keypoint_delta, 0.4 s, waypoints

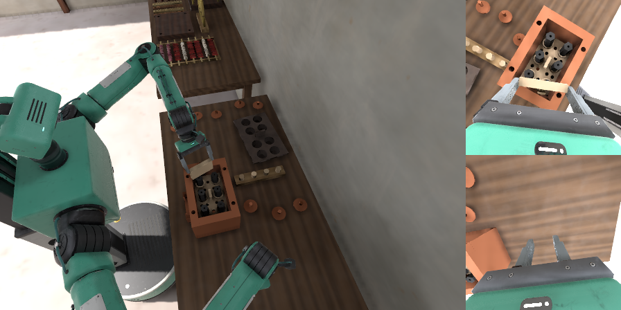R 69 862 123, 0 100 1, 22 1 -97, 40. L -134 820 518, 24 90 -36, -83 0 -55, 99. Base. Camera 1788, 0 83 56, 100 0 0

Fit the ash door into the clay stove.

R500500500499500500499499500 L444498440579500507487501560 B500500500
